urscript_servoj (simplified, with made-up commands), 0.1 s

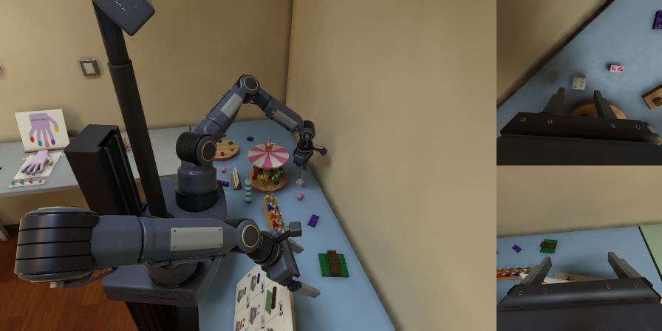R joints 101 19 108 138 94 -23 53, 414 -216 338, 68 18 -71, 25 -97 0, 110. L joints 59 56 40 80 117 -56 -28, 464 485 82, 0 0 -100, -49 -87 0, 56. Torso joints 575. Base. Camera 321 -659 987, -7 79 -61, 100 9 -1
right: servoj([1.7684, 0.3398, 1.8839, 2.4067, 1.6471, -0.3955, 0.9254])
right: rq_move(0)
left: servoj([1.0317, 0.9825, 0.6898, 1.3922, 2.0452, -0.9810, -0.4823])
left: rq_move(126)
set_torso([0.575])
set_base([0.000, 0.000, 0.0000])

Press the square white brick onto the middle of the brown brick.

right: servoj([1.7664, 0.3353, 1.8765, 2.4092, 1.6362, -0.3886, 0.9358])
left: servoj([1.0315, 1.0687, 0.6749, 1.3548, 1.9817, -0.9434, -0.4608])
set_torso([0.577])
